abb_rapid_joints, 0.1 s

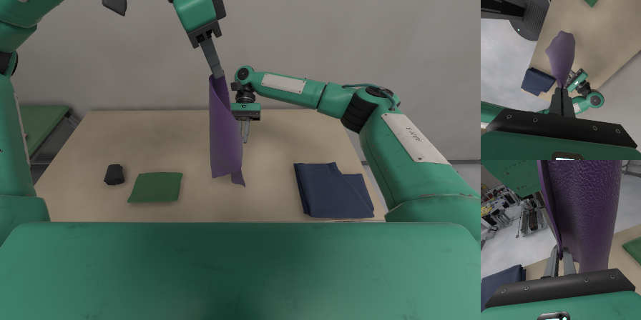R joints 80 15 -90 75 138 -108 -101, 481 -5 1121, -86 8 -50, 15 98 -10, 10. L joints 107 31 -70 112 111 -96 -163, 458 50 1370, 9 -24 -97, 94 33 0, 2. Torso joints 771. Base. Head 0 57. Camera 126 1 1548, 54 0 -84, 0 -100 0
T_ROB_R: MoveAbsJ [80.3,14.7,-90.5,74.7,137.7,-108.2,-100.7], vmax, fine, tool0;
T_ROB_R: g_MoveTo 10.1;
T_ROB_L: MoveAbsJ [106.7,31.3,-69.6,112.3,110.9,-96.2,-163.4], vmax, fine, tool0;
T_ROB_L: g_MoveTo 2.4;
Set_torso [770.6];
Set_base [0.0,0.0,0.0];
Set_head [0.1,57.3];

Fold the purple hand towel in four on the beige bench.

T_ROB_R: MoveAbsJ [80.2,14.8,-90.5,74.8,137.6,-108.1,-100.7], vmax, fine, tool0;
T_ROB_R: g_MoveTo 0.1;
T_ROB_L: MoveAbsJ [106.7,31.3,-69.6,112.2,110.9,-96.3,-163.5], vmax, fine, tool0;
T_ROB_L: g_MoveTo 0.0;
Set_base [-0.1,0.1,0.0];
Set_head [0.2,57.3];
